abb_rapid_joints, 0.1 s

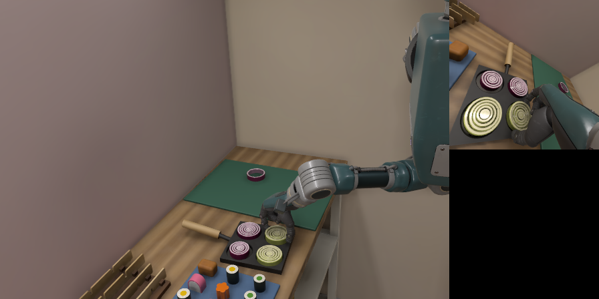R joints -12 22 -29 122 -21 -82 60, 377 -136 29, 2 -2 -100, 90 -42 2, 39, tips 15 9 124, 15 84 125, 7 43 72, -10 40 65, -22 39 59. Torso joints 797. Base. Camera 149 622 660, 38 -82 -43, -92 -38 -9
MoveAbsJ [-11.6,22.2,-29.1,122.3,-20.5,-81.9,60.5], vmax, fine, tool0;
g_MoveTo 39.3;
Set_thumb [14.9,9.5,124.3];
Set_index [15.0,84.2,125.5];
Set_middle [6.5,43.4,72.5];
Set_ring [-9.9,40.3,64.6];
Set_little [-21.5,38.8,58.5];
Set_torso [797.1];
Set_base [0.0,0.0,0.0];

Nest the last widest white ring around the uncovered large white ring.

MoveAbsJ [-11.7,22.2,-29.1,122.1,-20.6,-81.7,60.6], vmax, fine, tool0;
g_MoveTo 42.2;
Set_thumb [14.9,7.1,124.3];
Set_index [15.0,86.8,125.5];
Set_middle [6.5,43.4,72.4];
Set_ring [-9.9,40.4,64.5];
Set_little [-21.3,38.8,58.4];
Set_base [0.0,-0.1,0.0];
